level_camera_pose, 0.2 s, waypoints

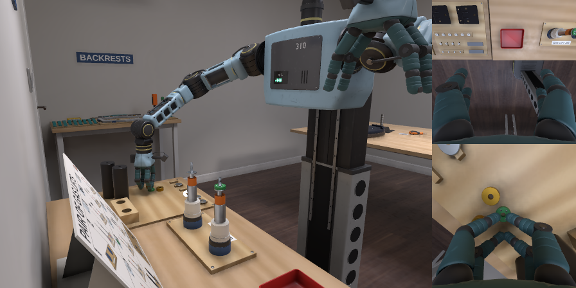R -272 389 1049, 0 100 0, -6 0 -100, 8, tips 19 -13 130, 19 11 130, -19 6 130, -19 -6 130. L 241 3 448, 0 100 0, -51 0 86, 112, tips 19 66 131, 19 -66 131, -19 -66 131, -19 66 131. Base. Camera 416, 0 21 98, 100 0 0
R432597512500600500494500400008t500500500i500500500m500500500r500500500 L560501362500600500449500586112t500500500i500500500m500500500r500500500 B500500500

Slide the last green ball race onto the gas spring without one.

R432595512500600500494500400000t500508497i500488495m500488494r500513494
